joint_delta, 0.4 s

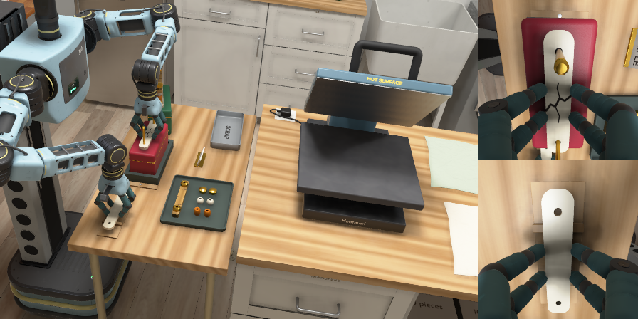R joints 87 86 -106 135 -104 76 51, 328 -298 32, 0 0 -100, -100 0 0, 25, tips 18 -20 130, 19 20 131, -19 20 131, -19 -21 131. L joints 102 13 -98 106 -80 82 92, 358 -33 137, 0 0 -100, 100 0 0, 24, tips 19 20 131, 19 -20 131, -19 -20 131, -19 20 131. Torso joints 653. Base. Camera 736 -1334 1090, -4 79 -61, 99 12 9

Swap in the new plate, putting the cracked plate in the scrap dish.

R551507565526584581505485t500508498i500486495m500486496r500514495 L544504555482560555486478t500491498i500514495m500514495r500486496 B500500500
